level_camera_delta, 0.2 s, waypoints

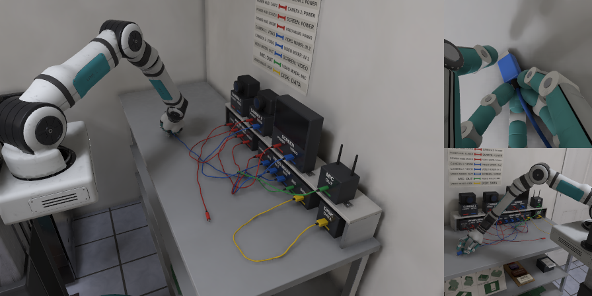R -246 736 1328, -27 76 59, 31 65 -69, 28, tips 0 -44 147, 12 -3 148, 6 9 148, -6 8 148, -12 -3 149. Base. Camera 755, 0 53 85, 100 0 0

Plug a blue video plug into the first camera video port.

R500500500500500500497t500501500i487504493m498498498r502498499l514504492 B500500500
